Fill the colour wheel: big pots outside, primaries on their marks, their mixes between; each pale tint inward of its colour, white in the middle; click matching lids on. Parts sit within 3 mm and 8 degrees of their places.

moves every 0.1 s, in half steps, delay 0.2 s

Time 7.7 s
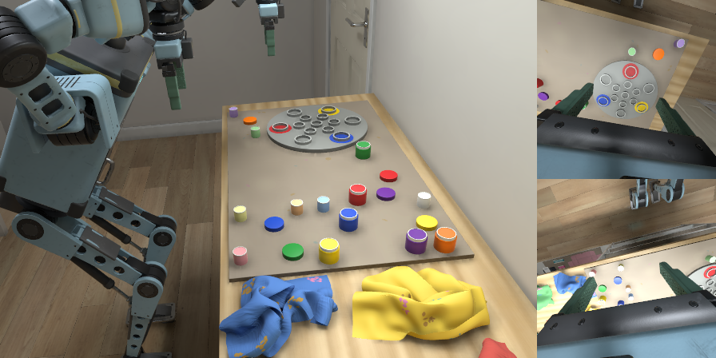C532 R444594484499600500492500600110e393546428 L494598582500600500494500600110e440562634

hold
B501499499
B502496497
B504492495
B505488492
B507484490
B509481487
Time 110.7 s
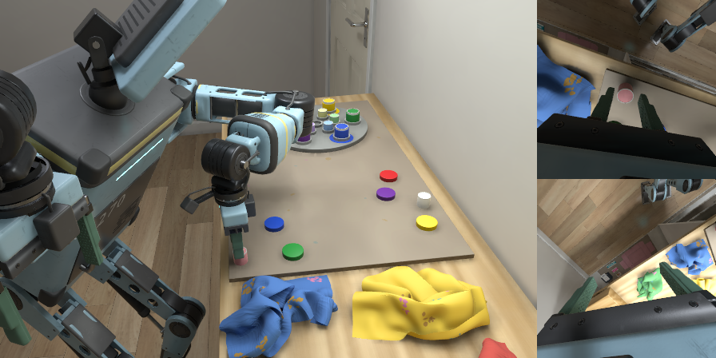C532 R437594339500600501531499595110e365562327 L474660434500600500480500598043e508614502

L503510499
L506520500
L506524500
L504522500
L502516501
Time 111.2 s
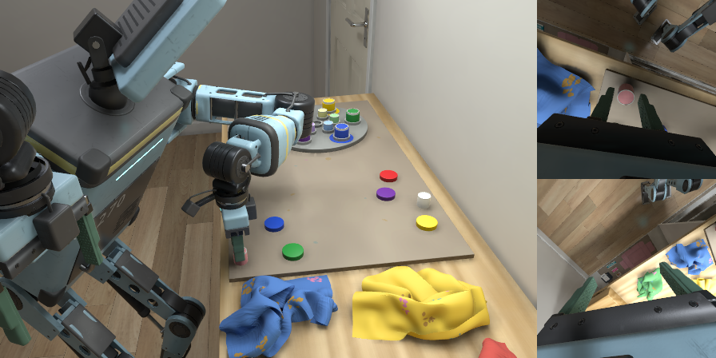C532 R437594339500600501531499595110e365562327 L475662434500600500481500598043e508615503

L500508500
hold
hold
hold
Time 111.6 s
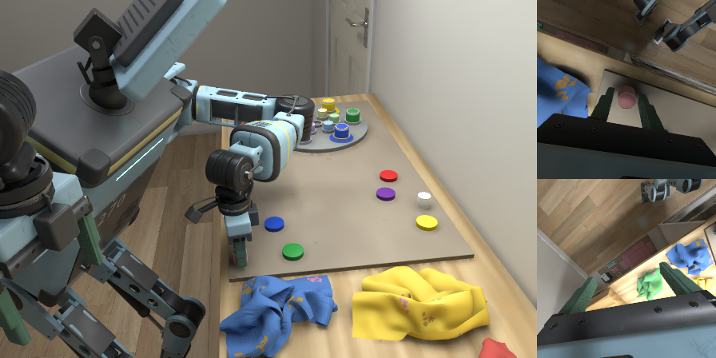C532 R437594339500600501531499595110e365562327 L475665434500600500480500598043e508617503

L500500500498500499460
L500500500498500499460
L500500500500500500461
hold
L501490503
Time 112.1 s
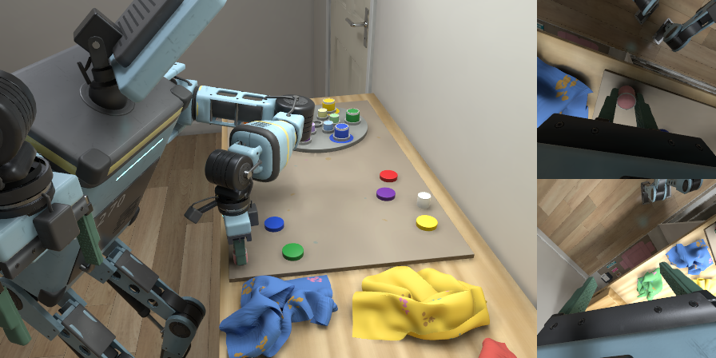C532 R437594339500600501531499595110e365562327 L475665434500600500480500598029e508618503

L502474507
L508460529
L514456562e508470561
L520460585e506472588
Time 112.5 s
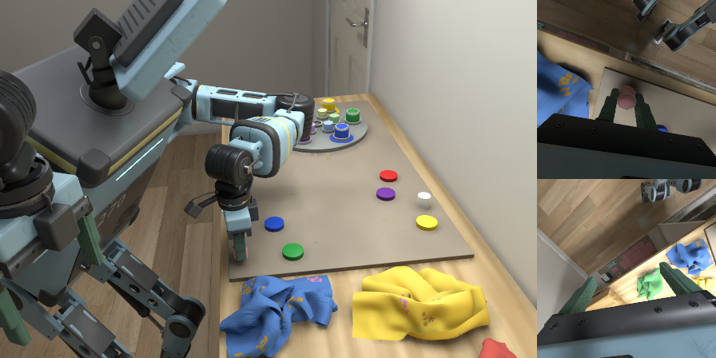C532 R437594339500600501531499595110e365562327 L475662435500600500481500598029e508616504

L524474598e499484605
L526486603e489494614
L526492603e481496619
L526492603e470494619
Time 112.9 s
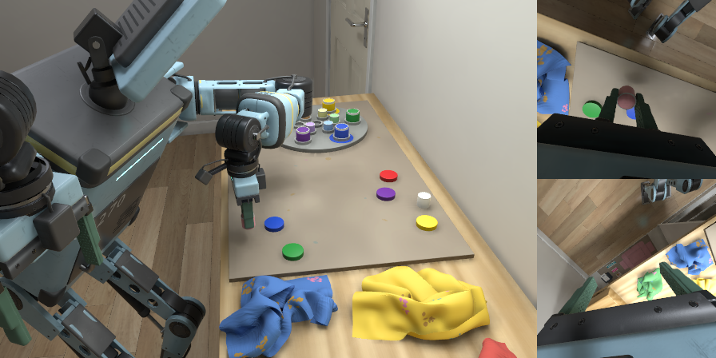C532 R437594339500600501531499595110e365562327 L481654457500600499481501598029e508611528

L525492605e459494621
L525492605e447492619
L526492603
L526492603
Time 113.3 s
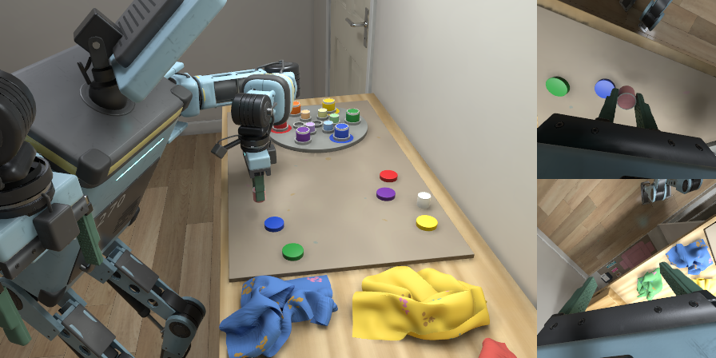C532 R437594339500600501531499595110e365562327 L486653480501600500481501598029e499610555

L526492603
L525492605499498502500
L525492605
L528492604
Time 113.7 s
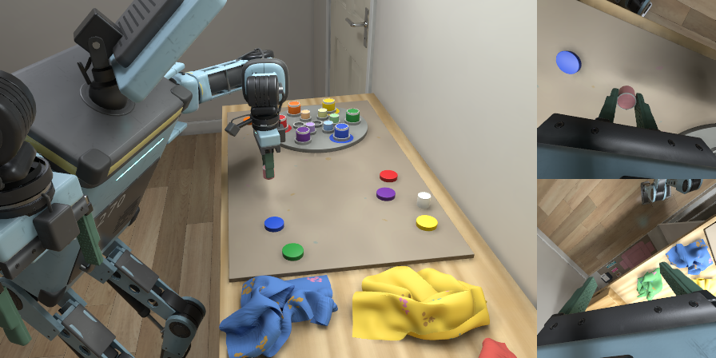C532 R437594339500600501531499595110e365562327 L491651499500600500481500598029e486608573

L526492603
L526492603
L526492603501500498500
L525492605
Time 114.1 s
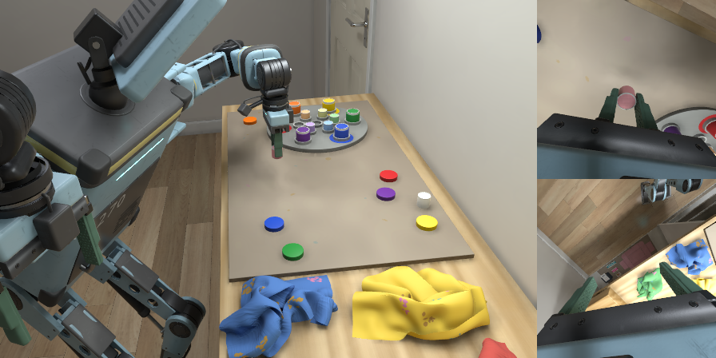C532 R437594339500600501531499595110e365562327 L498649525500600499480501598029e460604591

L525492605e431492522
L526492603e442498516
L526492603
L525492605
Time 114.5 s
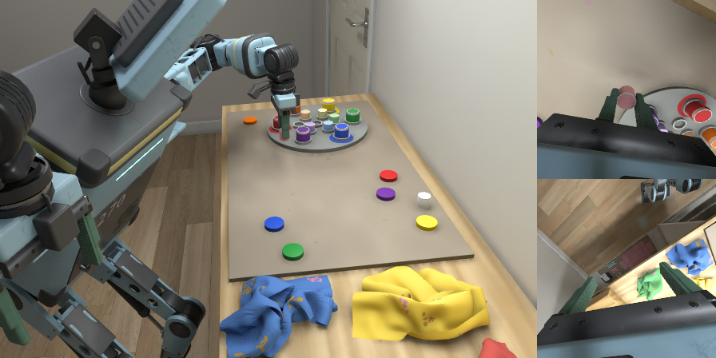C532 R437594339500600501531499595110e365562327 L503647545500600499480501598029e447602596

L525492605
L526494603
L526496603e488500502
L526510598e493506502
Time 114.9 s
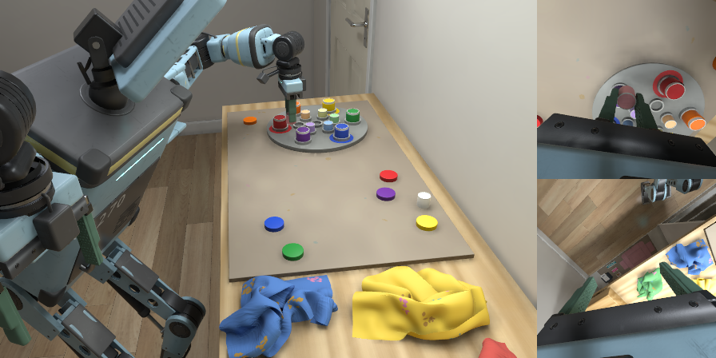C532 R437594339500600501531499595110e365562327 L508646567500600499480501598029e438601597

L522532586
L516546562
L510546534
L504536510
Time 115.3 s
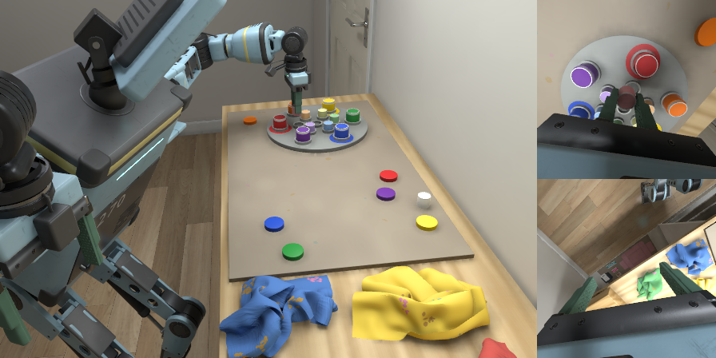C532 R437594339500600501531499595110e365562327 L513650587500600499480501598029e437601598

L502522501
hold
L500502500
hold
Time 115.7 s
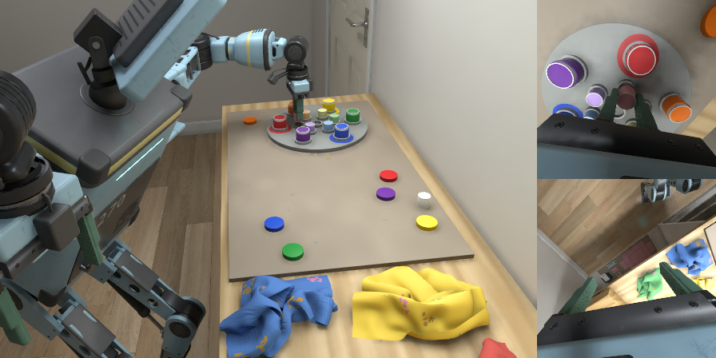C532 R437594339500600501531499595110e365562327 L514656590500600500480500598029e437601597

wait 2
L501510498
L501522498
L503526499
L502522501
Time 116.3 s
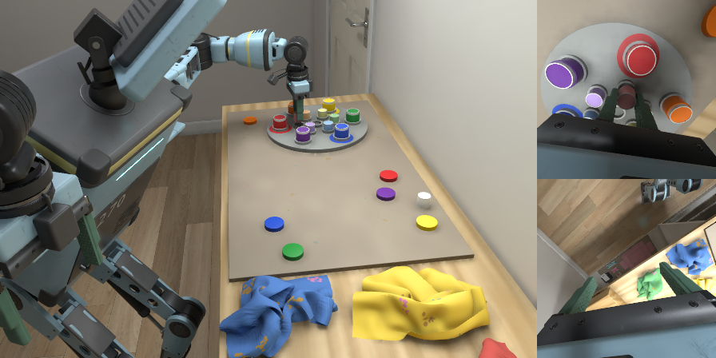C532 R437594339500600501531499595110e365562327 L514657590500600500480500598029e437601597

L500514500
hold
L500502500
hold
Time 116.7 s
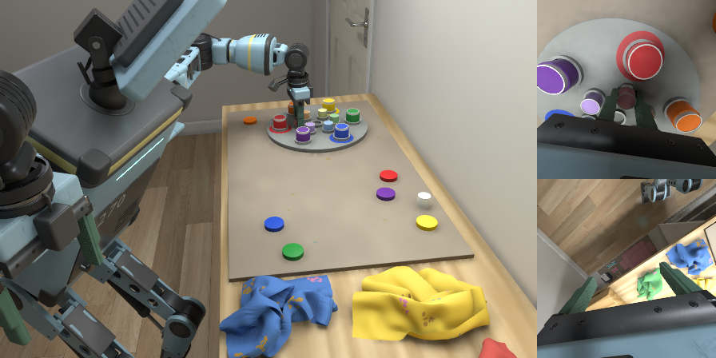C532 R437594339500600501531499595110e365562327 L514662590500600500480500598029e438601597

hold
L500500500500500500514
hold
L500498500
L500494500
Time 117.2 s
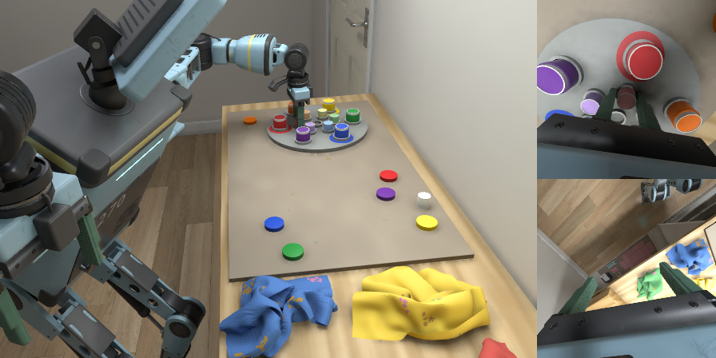C532 R437594339500600501531499595110e365562327 L514662590500600500480500598042e438601597

L501480498
L505462493499502497500
L518444471499504497500
L533436449501504498500
